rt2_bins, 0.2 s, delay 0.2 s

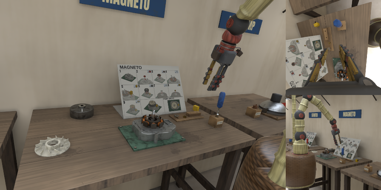R 500 121 236, 28 8 -96, -92 -26 -29, 44. Base. Camera -292 526 405, 95 -10 -30, -8 -99 10

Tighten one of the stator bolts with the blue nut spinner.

0 136 104 132 125 144 133 170 128 128 128
